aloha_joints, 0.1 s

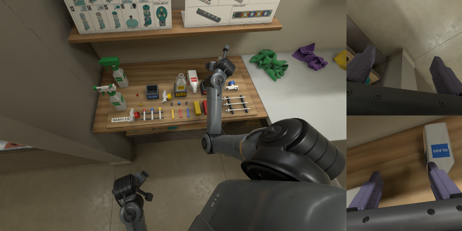R joints 14 1 46 113 37 -70 142, 402 -667 967, 46 -61 -65, -80 -61 0, 77. L joints -10 7 -31 120 3 -107 29, 311 92 798, 0 0 -100, 0 100 0, 94. Torso joints 424. Base. Head -50 65. Camera 200 -46 1536, 28 -33 -90, -77 -64 0
[-0.180, 0.125, -0.534, 2.090, 0.045, -1.872, 0.504, 1.00, 0.247, 0.021, 0.800, 1.980, 0.646, -1.222, 2.485, 0.82, 0.424, 0.000, 0.000, 0.000, -0.872, 1.126]

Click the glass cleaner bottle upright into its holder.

[-0.178, 0.122, -0.536, 2.088, 0.045, -1.872, 0.505, 1.00, 0.341, 0.030, 0.986, 1.884, 0.498, -1.171, 2.483, 0.82, 0.424, 0.000, 0.000, 0.000, -0.872, 1.126]
